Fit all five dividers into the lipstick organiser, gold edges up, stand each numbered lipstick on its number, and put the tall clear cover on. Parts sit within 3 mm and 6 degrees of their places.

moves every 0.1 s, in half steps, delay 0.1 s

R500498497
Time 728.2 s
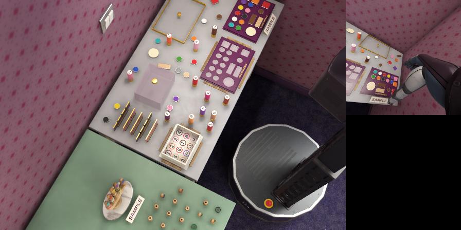C569 R604868522500600500430500571081t513490603i518589604m503590605r489590602l476588586e688815509

B501500503
B502500511
B505501522
B507502534
B510502544
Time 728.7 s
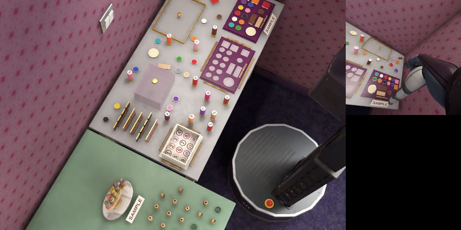C569 R598867520500600500427500568081t513490603i518589604m503590605r489590602l476588586e684815511

B512502553
B513503561
B514504568
B516504574
R498500496 B517504578
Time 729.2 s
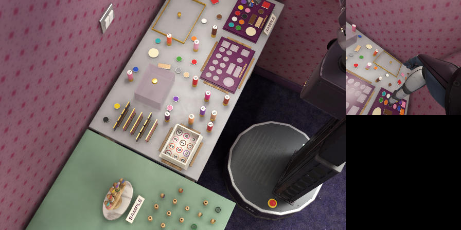C569 R566867509500600500414500551081t513490603i518589604m503590605r489590602l476588586e654815518

B518504582
B518504583
B518504582
B517504578
B516504575
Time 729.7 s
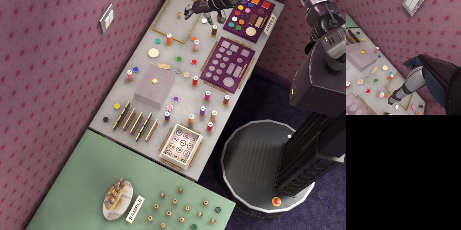C569 R527868483500600500403500524081t513490603i518589604m503590605r489590602l476588586e610815517

B515504570
B513503564
B512502555
B510502546
B508502535
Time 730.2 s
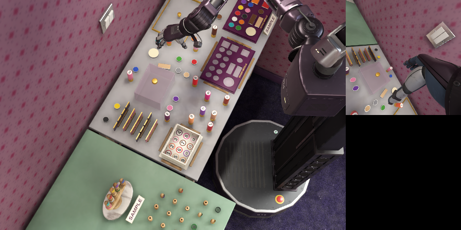C569 R503868455500600500400500500081t513490603i518589604m503590605r489590602l476588586e574815506

B505501524
B503500513
hold
hold
hold
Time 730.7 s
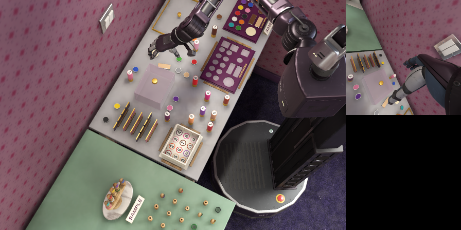C569 R498868446500600500400500494081t513490603i518589604m503590605r489590602l476588586e563815501

hold
hold
hold
R501498498
Re502504501
Re503508502
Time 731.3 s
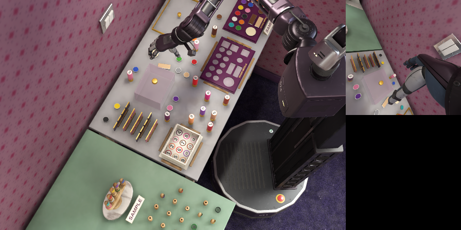C569 R498868446500600500400500494081t513490603i518589604m503590605r489590602l476588586e563815501

Re503512502
Re503512502
Re503512500
Re503516502
Re503518500
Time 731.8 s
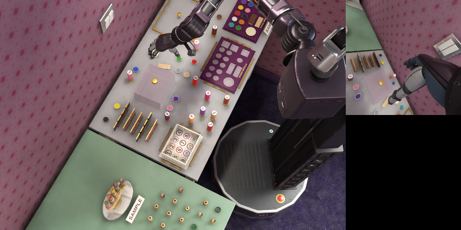C569 R498868447500600500400500494081t513490603i518589604m503590605r489590602l476588586e564818501

R501496498e503518500
hold
Re503520500
Re501528498
R502500497e503536500
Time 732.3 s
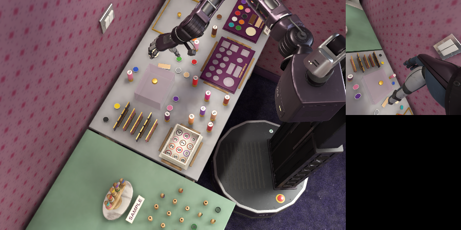C569 R498867447500600500400500494081t513490603i518589604m503590605r489590602l476588586e564822501

Re501532498
Re501530498
Re500530497
Re500530497
Re500530497
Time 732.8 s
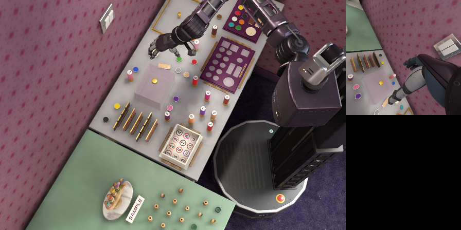C569 R498867447500600500400500494081t513490603i518589604m503590605r489590602l476588586e564830501

Re500528497
Re500526497
Re500526497
Re499526494
Re499524494
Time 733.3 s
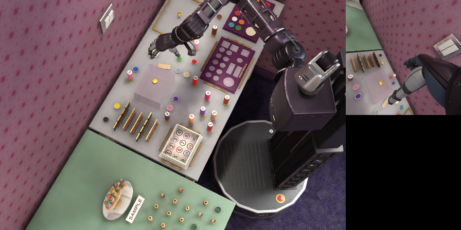C569 R498867447500600500400500494081t513490603i518589604m503590605r489590602l476588586e564837500

Re502518494
Re505512494
Re508510493
Re506512492
R501500498e506514492
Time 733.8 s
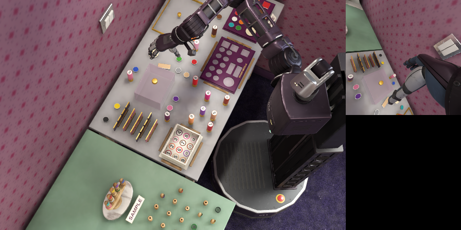C569 R498867447500600500400500494081t513490603i518589604m503590605r489590602l476588586e564841498

R501500498e506512492
Re506510492
Re505508494
Re506506495
Re505506496
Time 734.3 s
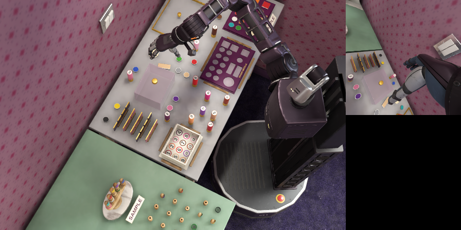C569 R498867447500600500400500494081t513490603i518589604m503590605r489590602l476588586e565844496

Re504506495
hold
Re504504498
R501500498
hold
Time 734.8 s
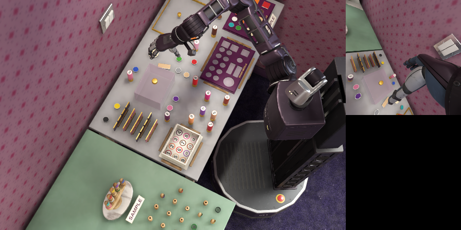C569 R498867447500600500400500494081t513490603i518589604m503590605r489590602l476588586e566845494

hold
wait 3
Ri501500500r500487501l500496502
Ri502500500m501500500r500463494l502476506
Rm502500500r502447471l505451493
Rr502459456l506450469
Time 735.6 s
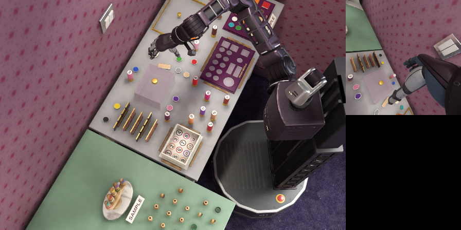C569 R498867447500600500400500494081t513490603i519589604m504590605r489574603l477580589e566845494

Rr502483463l504471462
Rr501497483l501493471
hold
R501502496t500503501i500496501m500496500r500499496l500501495
R494516481500506500500t500512501i500485501m500488500r500500496e496492492
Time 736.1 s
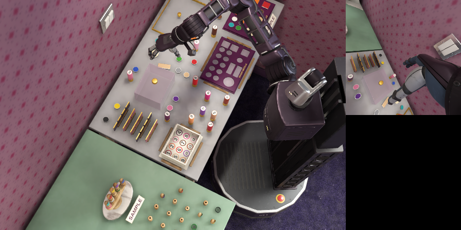C569 R498867447500600500400500494081t513489603i520589604m505590605r492534559l482532552e566845494

R485536464500512500500m500488500e490478477
R475556444500518500500t500513500i500489500m500488500e478464459
R467570430500522500500t500511500i500490500m500488500e466462442
R465578424502526501500t500513500i500489500m500488500
R463580422502528501500t500513500i500489500m500488500
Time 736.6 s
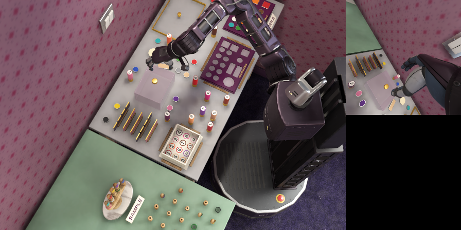C569 R493878437501600500400501506055t513505605i520572606m505573605r492534555l482533550e562839486

R464582425499526502500t500511500i500488500m500488500
R464582425499526502500t500510500i500494500m500489500
R467584428499524502500t500508500i500494500m500495500
R469584432500524500500t500504500i500496500m500496500
R473586440500522500500t500501499i500497499m500498499e451536418
